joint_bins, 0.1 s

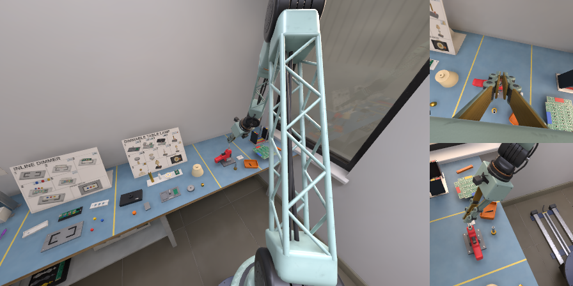R joints 33 40 116 106 21 42, 805 -360 229, 58 4 -81, 6 -100 0, 7. Torso joints 221. Camera 57 169 866, 71 -38 -59, -47 -88 0

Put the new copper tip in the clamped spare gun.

128 129 128 131 128 125 1 128
